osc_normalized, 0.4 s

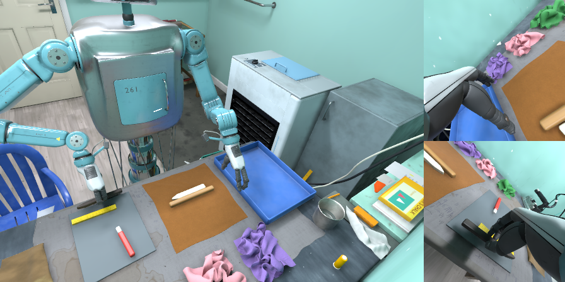R 296 -247 53, 0 -1 -100, 100 0 0, 11, tips 15 33 124, 22 58 125, 5 60 125. L 494 195 129, 0 0 -100, -100 0 0, 96, tips 15 12 123, 21 -106 124, 4 -106 125. Base. Camera 945 -253 814, -62 46 -64, 53 84 9

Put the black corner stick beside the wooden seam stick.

[0.133, 0.414, 0.102, 0.001, 0.000, -0.008, 1.00, 0.000, 0.000, 0.000, 0.000, 0.000, 0.000, 0.000, 0.000, 0.000, 0.000, 0.000, 0.000, 0.000, 0.000, 0.000, -1.00, 0.000, 0.000, 0.000, 0.000, 0.000, 0.000, 0.000, 0.000, 0.000, 0.000, 0.000, 0.000]
